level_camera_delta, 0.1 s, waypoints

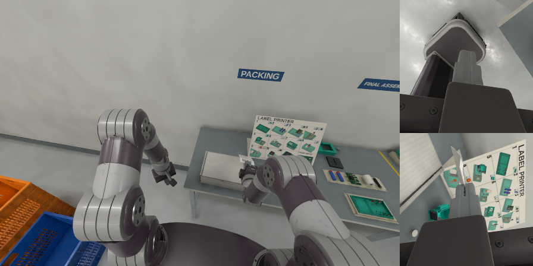R 252 664 430, 21 36 91, 18 -93 33, 0. L -164 699 350, 0 100 2, 88 -1 47, 0. Base. Camera 861, 0 71 71, 100 0 0

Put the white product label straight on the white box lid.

R414517513500497493499 L550496529505549501500 B500500500
